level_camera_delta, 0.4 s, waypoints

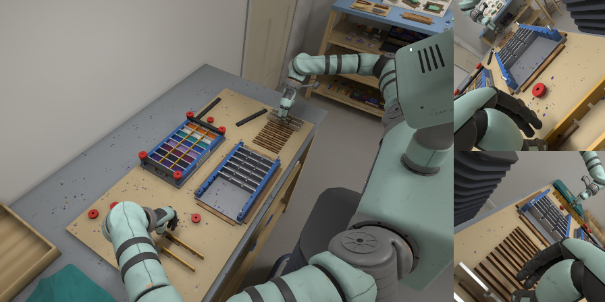R 259 716 851, -1 100 -1, -54 -1 -84, 10, tips 12 28 104, 20 51 106, 6 51 106. L -126 728 369, 0 100 0, -54 0 -84, 11, tips 12 -27 105, 20 -51 105, 6 -51 105. Base. Camera 784, 4 73 68, 100 -5 0

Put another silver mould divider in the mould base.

R509512514501500499499t500500500i500500500m500500500 L500500500500500500501t500500500i500500500m500500500 B500500500
